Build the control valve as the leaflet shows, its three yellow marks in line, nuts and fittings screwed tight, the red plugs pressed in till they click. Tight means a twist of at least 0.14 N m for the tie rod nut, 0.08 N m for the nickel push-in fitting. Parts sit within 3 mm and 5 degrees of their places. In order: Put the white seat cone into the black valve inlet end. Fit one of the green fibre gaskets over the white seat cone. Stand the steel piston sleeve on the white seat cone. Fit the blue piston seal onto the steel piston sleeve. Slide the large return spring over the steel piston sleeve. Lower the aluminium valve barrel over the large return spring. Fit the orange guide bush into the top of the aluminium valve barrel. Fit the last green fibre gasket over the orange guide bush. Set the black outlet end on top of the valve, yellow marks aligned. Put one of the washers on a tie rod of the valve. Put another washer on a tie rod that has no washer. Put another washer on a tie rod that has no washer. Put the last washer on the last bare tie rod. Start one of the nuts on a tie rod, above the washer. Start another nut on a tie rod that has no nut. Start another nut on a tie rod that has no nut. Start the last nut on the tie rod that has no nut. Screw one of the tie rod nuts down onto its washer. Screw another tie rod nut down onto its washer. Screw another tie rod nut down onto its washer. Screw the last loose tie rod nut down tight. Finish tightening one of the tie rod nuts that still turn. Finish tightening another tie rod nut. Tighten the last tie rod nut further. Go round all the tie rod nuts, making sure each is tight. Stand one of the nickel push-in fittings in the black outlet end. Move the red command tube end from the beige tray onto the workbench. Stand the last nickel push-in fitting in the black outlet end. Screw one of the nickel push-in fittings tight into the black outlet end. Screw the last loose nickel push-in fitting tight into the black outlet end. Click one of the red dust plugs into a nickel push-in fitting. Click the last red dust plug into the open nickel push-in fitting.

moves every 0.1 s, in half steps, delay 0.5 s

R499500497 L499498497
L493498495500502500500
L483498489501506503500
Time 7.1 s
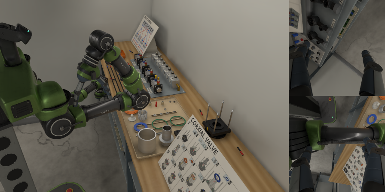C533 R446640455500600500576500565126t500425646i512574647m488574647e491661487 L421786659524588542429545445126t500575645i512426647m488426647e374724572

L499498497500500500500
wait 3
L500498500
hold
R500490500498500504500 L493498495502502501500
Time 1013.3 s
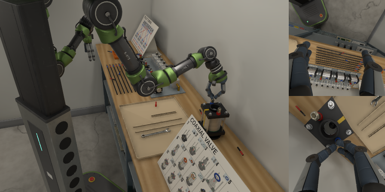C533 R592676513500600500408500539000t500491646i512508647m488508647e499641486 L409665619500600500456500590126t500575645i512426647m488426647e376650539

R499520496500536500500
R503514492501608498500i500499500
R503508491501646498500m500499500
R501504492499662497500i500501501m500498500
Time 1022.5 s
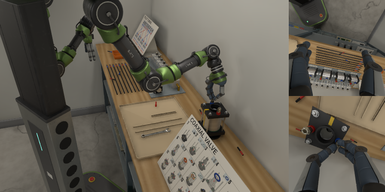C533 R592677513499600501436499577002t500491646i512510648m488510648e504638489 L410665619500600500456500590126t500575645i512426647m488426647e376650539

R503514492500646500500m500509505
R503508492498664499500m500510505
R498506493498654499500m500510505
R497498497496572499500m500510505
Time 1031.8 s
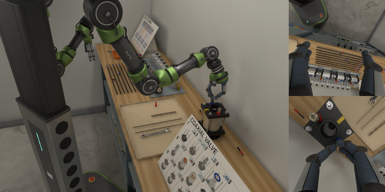C533 R593677513498600500410498544002t500491646i512508647m488512649e501640486 L409665619500600500456500590126t500575645i512426647m488426647e376650539

R496498492496654499500i500506502
R497492497496572499500i500508503m500492497
R498484499498476499500t500502499i500508504m500492498
R503480499498398499500i500507504
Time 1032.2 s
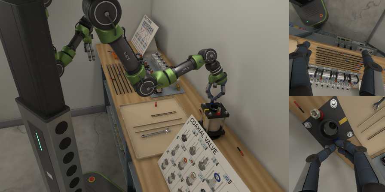C533 R592679513499600500409499541000t500490646i512506646m488509646e499641485 L409665619500600500456500590126t500575645i512426647m488426647e376650539

R507482498501356498500t500500501i500496499m500504502
R504496499501342498500t500499501
R501512503501352496500i500494497
R497522503499432496500i500498499
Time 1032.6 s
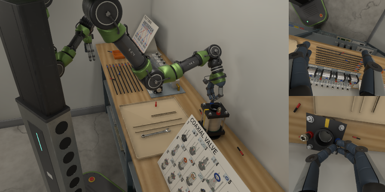C533 R592678513499600501452499588000t500491645i512509647m488506646e507636491 L409665620500600500456500590126t500575645i512426647m488426647e376650539

R496522501499528496500m500501500
R498518495501606498500m500502501
R503514492500648500500m500504503
R503508492498664499500m500507505
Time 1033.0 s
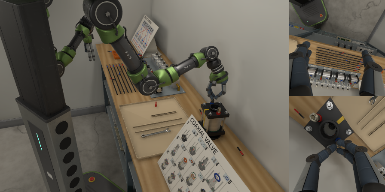C533 R593677513498600500406498534000t500491646i512509647m488507647e501640486 L409665619500600500456500590126t500575645i512426647m488426647e376650539

R498504493496654499500m500508505
R497498497496572499500
R500492500498476499500m500509505
R504490499498398499500
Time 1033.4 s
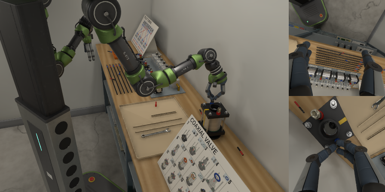C533 R592678513499600501409499541000t500491646i512508647m488505644e499641485 L409665619500600500456500590126t500575645i512426647m488426647e376650539

R507484498500356500500m500501501
R504494499499342497500m500496498
R501508503499352496500i500496498m500494497
R496520501499432496500i500498499
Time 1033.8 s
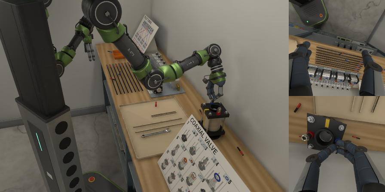C533 R592678513500600501452499588000t500491646i512508647m488509647e507636491 L409665619500600500456500590126t500575645i512426647m488426647e376650539

R496522499501528496500
R498514493501606498500i500501501m500498499
R501506492500648500500m500497499
R499502491498664499500i500505502m500496498
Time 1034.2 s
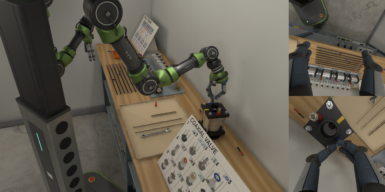C533 R593677513498600500406498534002t500491646i512509647m488511649e501640487 L409665619500600500456500590126t500575645i512426647m488426647e376650539

R496498494496654499500t500501499i500508504m500495498
R495492496496572499500i500510504m500494498
R498484499498476499500t500502499i500512505
R502482501498396499500t500501500i500512505m500493498
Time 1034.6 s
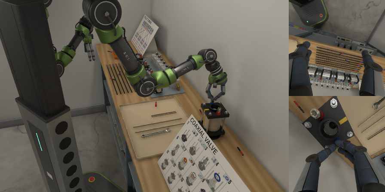C533 R592679513499600501405499532000t500491646i512505645m488509647e499641485 L409665619500600500456500590126t500575645i512426647m488426647e376650539

R507482498500356500500
R504498499499342497500t500499500i500493496m500504501
R501512503499352496500i500490496
R497522503499432496500t500499500
